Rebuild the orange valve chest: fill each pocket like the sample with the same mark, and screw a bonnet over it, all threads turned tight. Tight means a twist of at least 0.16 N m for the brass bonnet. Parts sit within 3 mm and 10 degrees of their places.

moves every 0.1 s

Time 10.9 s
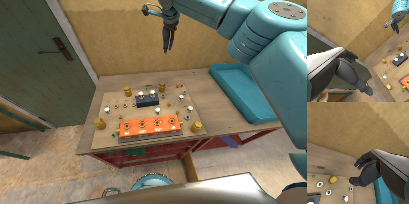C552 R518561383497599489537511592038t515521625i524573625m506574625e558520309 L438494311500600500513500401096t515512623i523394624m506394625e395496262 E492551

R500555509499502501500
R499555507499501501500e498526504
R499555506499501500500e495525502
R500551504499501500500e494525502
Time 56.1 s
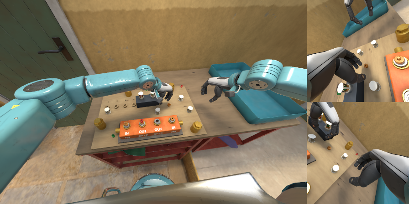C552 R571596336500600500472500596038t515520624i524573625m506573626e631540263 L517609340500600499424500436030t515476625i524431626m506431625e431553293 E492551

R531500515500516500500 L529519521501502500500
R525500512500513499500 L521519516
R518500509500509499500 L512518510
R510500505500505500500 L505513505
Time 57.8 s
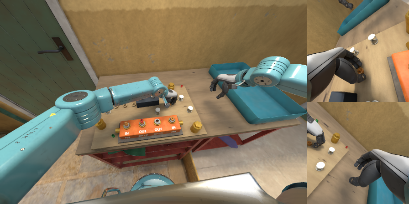C552 R581595341500600500489500599038t515520624i524573625m506573626e632540261 L525626345500600500423500437030t515476625i524431626m506431625e448562291 E492551

Lt500496500i500504500m500503500
Lt500494500i500506500m500505500
Lt500494500i500506500m500505500
Lt500495500i500506500m500505500
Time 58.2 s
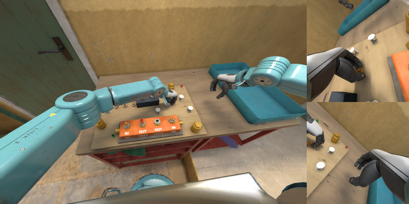C552 R581595341500600500489500599038t515520624i524573625m506573626e632540261 L525626345500600500423500437020t515471625i524437626m506435625e448562291 E492551

Lt500495500i500506500m500505500
Lt500495500i500506500m500505500
Lt500499500i500507500m500501500
Lt500495498i499502499m500502499
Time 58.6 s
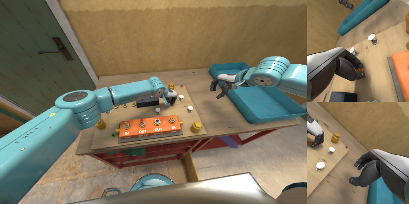C552 R581595341500600500489500599038t515520624i524573625m506573626e632540261 L526626346500600500423500437014t515469625i525442626m506438626e448562291 E492551

Lt500491497i498503498m500503498
Lt501493498i499500499m500502499
R499500501 L500499500i499502499
R496500505500501500500 L500495500t501495499m500503499
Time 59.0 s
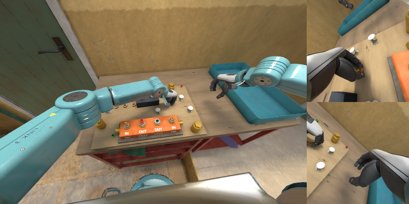C552 R581595341500600500489500599038t515520624i524573625m506573626e632540261 L525626345500600500423500437013t515468624i524441626m506438626e448562291 E492551

R493500512 L500489500
R487500521500501500500 L498481498
R482500529500502500500e485499532 L496475495
R478500536e479498539 L492472488
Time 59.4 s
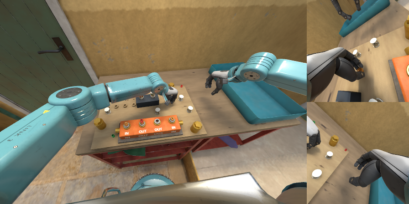C552 R576596349499600500491500600038t515520624i524573625m506573626e628540271 L525619345500600500423500437013t515468625i524441626m506438626e444558293 E492551

R475501541501502499500 L489472480500501500500
R474505543501503500500 L486476474
R474508542500503500500 L484480470499501500500t500494498i500503499e469487500
R475512541500503500500 L482486467499501500500t501493498m500504498e470489498
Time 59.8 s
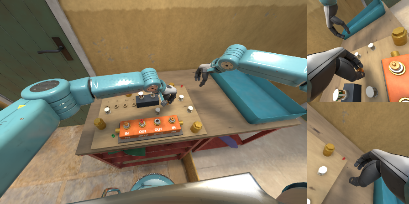C552 R566597367500600499495501600038t515520624i524573625m506573626e616541288 L519608334500600501422500437013t515468625i524441626m506438626e432553294 E492551

R475516540t500504500i500497500m500496499 L481489467
R476522538501502500500t500506500i500495500m500494499 L481493466499501500500
R478527536501502500500i500495500 L482496466t500493498i499503499
R483531529501502500500i499498500m500499500 L483499468499501500500
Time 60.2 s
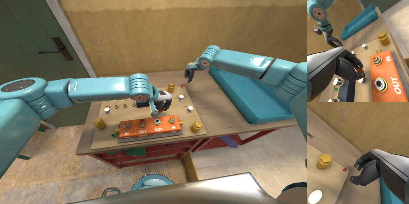C552 R556606383500600499498501600029t515525624i524569625m506568625e599546301 L511605320500600500421500438013t516468624i524441626m506438625e420552291 E492551

R488532521t500506498i499497499m500498499 L485500472
R494528512t500501500i500499500m501500500 L488500478500501500500
R497521505t500503500i500497500m500498500 L492500485
R500511502t500503500m500498500 L496500492
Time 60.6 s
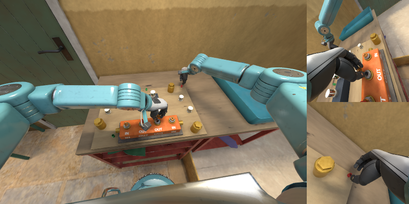C552 R552617389500600499499501600024t515528624i524567625m506567625e590552304 L506605311501600501421501439013t515468624i524441626m506438625e413553289 E492551

Rt500499500i500501500m500499500
R500501500i500501500
Rm500501501
hold
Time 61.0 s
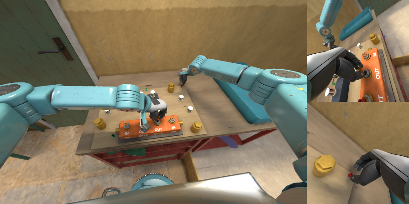C552 R552618389500600500499500600025t515527624i524566625m506567626e590553304 L506605310500600500421500439013t515468624i524441626m506438625e413553289 E492551

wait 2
R501499499
Re501496501
R500500500
hold
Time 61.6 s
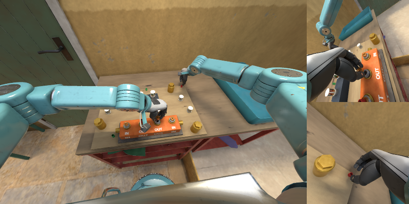C552 R552618389500600500499500600025t515527624i524566625m506567626e590551304 L506605310500600500421500439013t515468624i524441626m506438625e413553289 E492551

hold
L500500500
R501502500 L500503500
R502506502 L500509499
R503509502 L499511498
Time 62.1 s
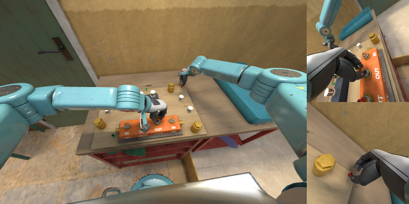C552 R553619389500600500499500600025t515527624i524566625m506567626e590552304 L506606310500600500421500439013t515468624i524441626m506438625e413554288 E492551

R501510501 L499509499
R501511500 L500507499
R500513500 L500506500
R500512500 L500505500
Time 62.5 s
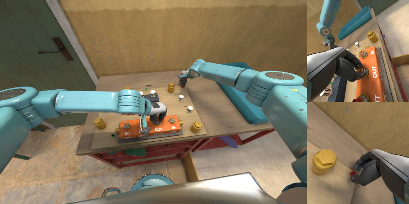C552 R553624389500600500499500600025t515527624i524566625m506567626e588555304 L506610309500600500421500439013t515468624i524441626m506438625e413556288 E492551

R500509500 L500504500
R500505500 L500503500
hold
hold
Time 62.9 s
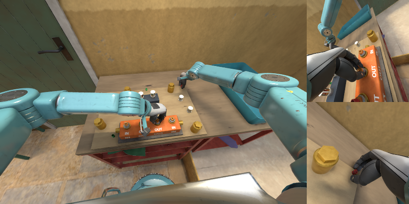C552 R553627389500600500499500600025t515527624i524566625m506567626e587556304 L506611309500600500421500439013t515468624i524441626m506438625e413557288 E492551

R500500500500501500500
hold
hold
Rt500502500i500498500m500497499 Lt501495499m500503499
Rt500504500i500495500m500494499 Lt500498500i500501500m500501500
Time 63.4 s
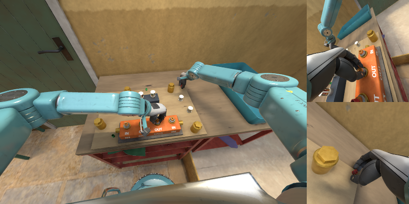C552 R553627389500600500500500600023t515528624i524565625m506565625e587556304 L506611309500600500421500439013t515468624i524441626m507438625e413557288 E492551

Rm500495500 Lt500501500i500499500m500499500
Rt500503500i500495500m500496500 Lt500501500i500498500
Rt500503500i500495500m500496500 Lt500502500i500498500m500498500
Ri500495500m500495500 Lt500502500i500497500m500497500
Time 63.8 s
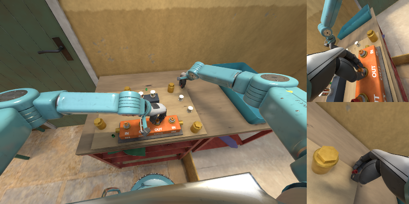C552 R553627389500600500500500600012t515532624i524559625m506559625e587556304 L506611309500600500421501439017t515470625i524439626m507436625e413557288 E492551

Rt500503500 Lt500505500i500493500m500494500
Rt500503500 Li500493500m500496500
Rt500503500
Rt500501500i500499500
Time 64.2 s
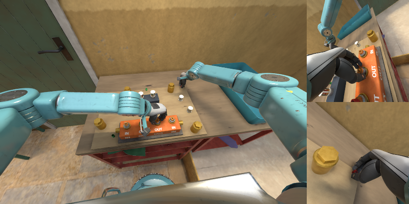C552 R553627389500600500500500600008t515535624i524557626m506557625e587556304 L506611309500600500421501439027t515474625i524432626m507432625e413557288 E492551

Rt500504499i499497499m500497499
Rt500505498i499496498
R500499500i499495499m500496499 L500499500
R500496500t501505499i500496499 L500493500e500492502
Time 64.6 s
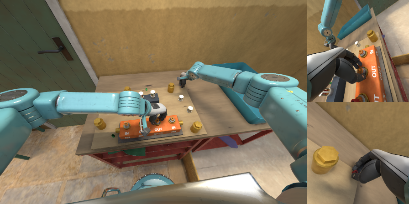C552 R553626389500600500500500600006t515535624i523556625m506556625e587556304 L506611309500600500421500439028t515475625i524432626m507432625e413557288 E492551

R500492500 L500486500500501500500
R499486499500499500500t501506499 L498479499500503500500
R497481496i499498499 L494476498500506500500t500499500i500501500m500501500
R494478491500497500500 L488481498500511500500
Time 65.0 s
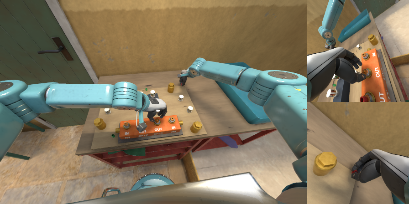C552 R552620388500600500499500600006t515535624i524555625m506555625e590553304 L504602309500600501417501445027t515474625i524432626m507432625e411551288 E492551

R492477486500495500500 L484489497499516501500
R490480481500494500500e516486495 L483494496499518501500
R488483479500493500500 L483496496500518500500
R487486477499492500500 L483498496500518500500
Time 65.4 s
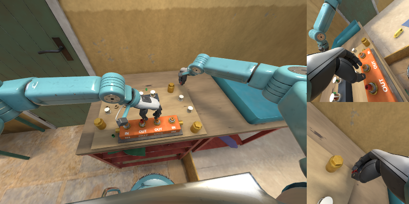C552 R548612380500600501489499599006t515535624i524556625m506555625e596548302 L497600307500600500405500468026t515474625i524433626m507433625e404546285 E492551

R486487477499492500500 L482499496500518500500
R486489477500492500500 L482500496500518500500
R486490476500492500500 L483500496500518500500
R485491475499492500500 L483500496500518500500
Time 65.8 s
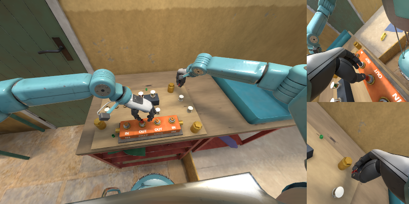C552 R542607370500600501478500597006t515535624i524556625m506555625e601546299 L489599305500600500400500493026t515474625i524433626m507433625e399546282 E492551

R485492475499491500500 L483500496500518500500
R485493475500491500500 L483501495500518500500
R485494475500492500500 L483502496500518500500e496501497
R485494475499492500500e505495497 L483502496500518501500
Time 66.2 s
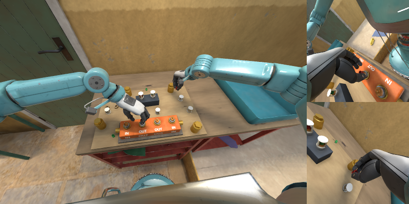C552 R535604360500600501466500594006t515535624i524556625m506555625e604545297 L482600304501600500402501519026t515474625i524433626m507433625e396547280 E492551

R485495475499491500500e504494498 L483502496500518501500t500501500i500499500m500499500
R485495475500491500500 L483502496500518500500
R485497474500491500500 L483504496500518500500
R485497475500491500500 L483504496500518500500
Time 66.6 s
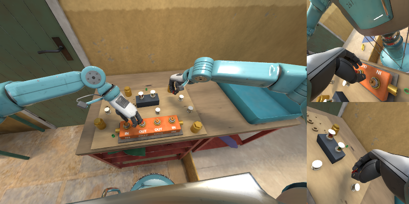C552 R529602349500600501454499589006t515535624i524556625m506555625e606543296 L475601302501600500410501544028t515475625i524432626m507432625e394548278 E492551

R485498475499492500500 L483504496500518501500
R485498474499492500500 L483504496500518501500
R484498474499491500500 L483505496500518501500
R485499474500491500500 L483505496500518500500
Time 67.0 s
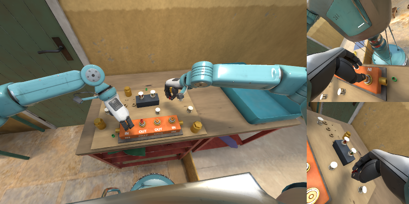C552 R522601338500600500443500582006t515535624i524556625m506555625e606544296 L468603300500600500425500566028t515475625i524432626m507432625e394550278 E492551

R485499474500491500500 L483506496500518500500
R485499474500491500500e497498502 L483507496500518501500e501499501
R484499475499491500500e495498503 L483507496500518501500e502499502
R484500475499491501500e495500504 L483508496500518500500e501500500
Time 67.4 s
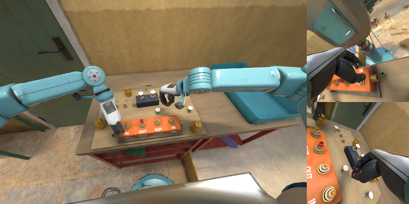C552 R516601327500600500433500574006t515535624i524556625m506555625e605544297 L460606298500600500445500584028t515475625i524432626m507432625e395551278 E492551

R485501474499491501500e493500504 L483510496500517500500t500499500i500501500m500501500
R485500474500492500500e493501505 L483511496500517501500
R485499475500492500500 L483513496500518501500
R486500476500492500500 L484516496500517500500
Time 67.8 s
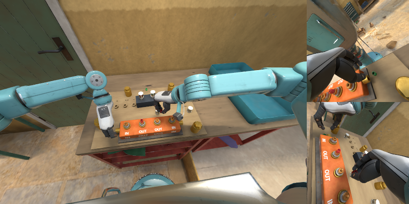C552 R510601316500600500424500565006t515535624i524556625m506555625e602544299 L453611297500600500469500595026t515474625i524433626m507433625e395552278 E492551

R488500479500493500500 L486519496500514500500
R490500484500495500500 L490519497500510501500
R493500489500496500500 L494517499500506501500
L498510500
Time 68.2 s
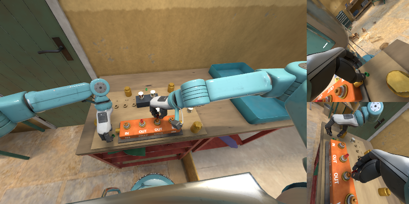C552 R506601310500600500420500560006t515535624i524556625m506555625e599545301 L449618295500600500481500598026t515474625i524433626m507433625e396555278 E492551

hold
R500500500 L500500500
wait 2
R500506500 L500504502
R500512500 L500508503
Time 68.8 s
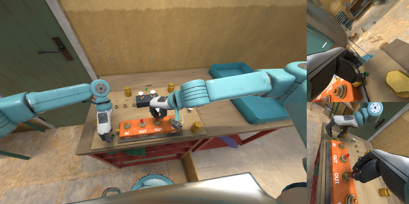C552 R506602310500600500420500559006t515535624i524556625m506555625e599546301 L449619296500600500481500598026t515474625i524433626m507433625e396556278 E492551

R500512500 L500510503
R500508500 L500510501
R499505500 L500512500
R499505500 L500514500
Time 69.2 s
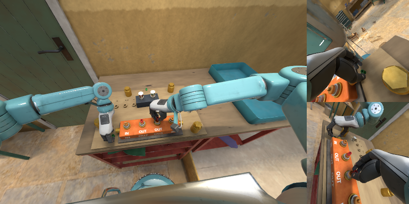C552 R506606310500600500420500559006t515535624i524556625m506555625e598548301 L449623296500600500481500598026t515474625i524433626m507433625e397558278 E492551

R500504500 L500511500
R501503500 L500507500
hold
R500500500
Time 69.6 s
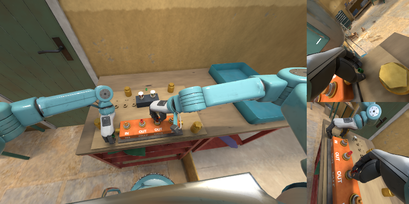C552 R506607310500600500420500559006t515535624i524556625m506555625e598549301 L449627296500600500481500598026t515474625i524433626m507433625e398560278 E492551

Rt501504499i500498500m500498499 Lt500496500i500504500m500503500
Rt500502500i500499500m500499500 Lt500494500i500506500m500505500
Rt500499500i500501500m500501500 Lt500494500i500507500m500505500
Rt500499500m500501500 Lt500494500i500507500m500506500
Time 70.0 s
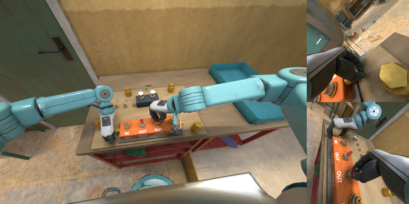C552 R506607310500600500420500559007t515534625i524556626m507556626e598549301 L449627296500600500481500598016t515469625i524438626m507437625e398560278 E492551

Rt500498500i500502500m500502500 Lt500495500i500506500m500505500
Rt500498500i500503500m500503500 Lt500499499i499502499m500501499
Rt500495500i500507500m500507500 Lt500494499i499504499m500503499
Rt500495500i500507500m500508500 Lt500494498
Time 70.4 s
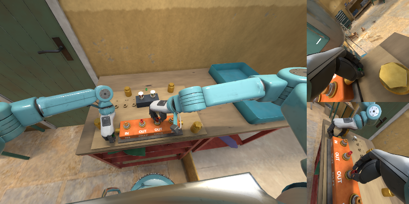C552 R506607310500600500420500559014t515531625i524560625m507560626e598549301 L449627296500600500481500598008t515465624i524443625m507441625e398560278 E492551

hold
Ri500503500 Li499504499m500504499
Lt501495499
hold
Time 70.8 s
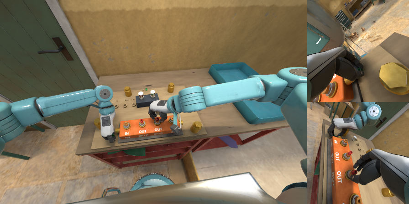C552 R506607310500600500420500559023t515528625i524566625m507566626e598549301 L449627296500600500481500598006t515464624i523445625m507442625e398560278 E492551

L500499500
R500497500 L500493500t501494498e499493501
R500494500 L500485500i500502499
R502491502500501500500 L500473500t501495498
